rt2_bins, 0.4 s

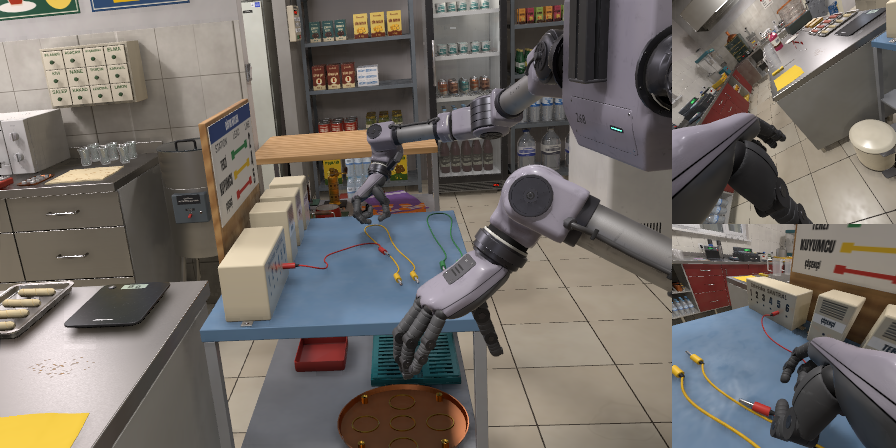R 380 -618 74, -17 44 -88, 97 25 -6, 11, tips 15 28 108, 22 64 110, 5 43 74, -11 40 66, -27 38 59. L 413 289 186, 0 0 -100, -100 0 0, 96, tips 15 12 123, 26 -105 124, 5 -106 125, -16 -106 122, -40 -102 103. Base. Camera 585 1001 596, -6 -95 -30, -99 9 -9

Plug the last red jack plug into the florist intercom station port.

0 124 142 90 128 128 128 226 128 128 128 128 128 128 128 128 128 128 128 128 128 128 128 128 128 128 128 128 128 0 128 128 128 128 128 128 128 128 128 128 128 128 128 128 128 128 128 128
